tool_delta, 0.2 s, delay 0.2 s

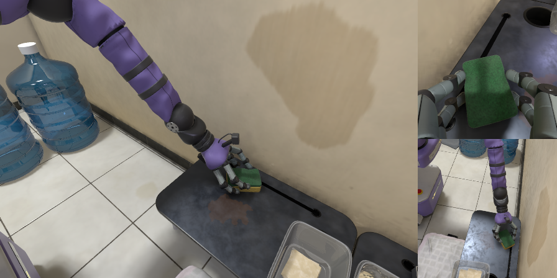R 93 487 413, 68 72 -15, -23 0 -97, 58, tips 19 -39 148, 18 35 147, -18 39 147, -18 -38 147. Camera 749, 0 64 77, 100 1 0

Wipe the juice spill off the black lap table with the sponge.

R500500501500500500540t500482499i500521499m500524498r500481499
